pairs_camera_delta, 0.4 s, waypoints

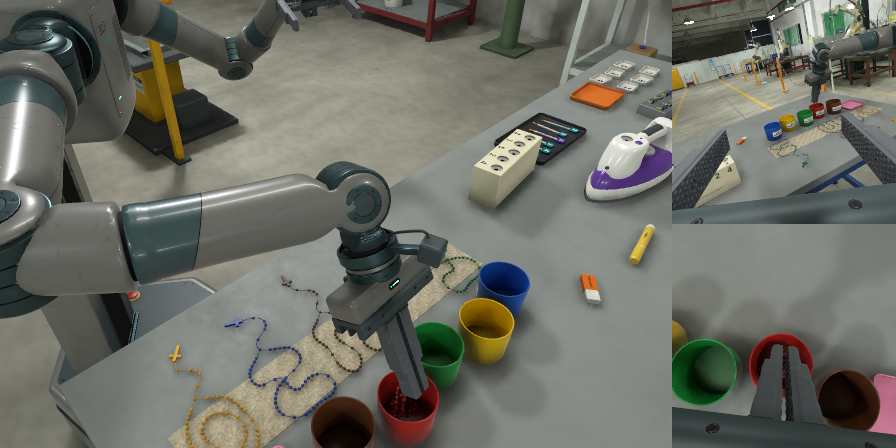R 97 199 651, 32 88 35, -68 47 -57, 5. L -21 -440 1110, 32 65 -69, -95 26 -20, 128. Camera 660, -1 -78 -63

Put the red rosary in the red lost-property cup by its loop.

R: position x=+1 y=+34 z=+28 rotation rx=+0.1 ry=+0.1 rz=-0.1 grip=-4 | L: position x=+0 y=+0 z=+0 rotation rx=-0.1 ry=+0.1 rz=-0.1
